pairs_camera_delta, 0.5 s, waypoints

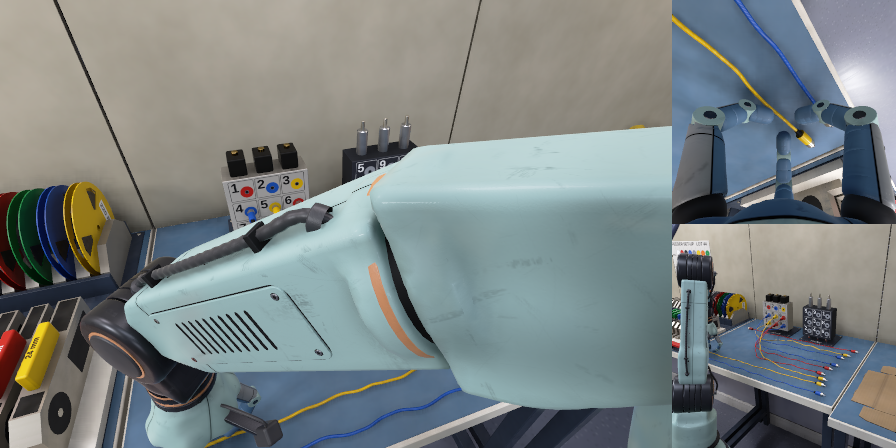R -155 275 417, -4 80 60, -77 36 -53, 27, tips 0 -21 133, 19 11 133, -19 10 133. Base. Head -18 38. Camera 488, 0 -79 -62

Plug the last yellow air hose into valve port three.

position x=-28 y=+10 z=+7 rotation rx=-0.2 ry=-0.3 rz=-0.4 grip=-1 thumb thumb_x=+0 thumb_y=+0 thumb_z=+0 index index_x=+0 index_y=+0 index_z=+0 middle middle_x=+0 middle_y=+1 middle_z=+0 | base forward=+0 left=+0 turn_left=+0.0
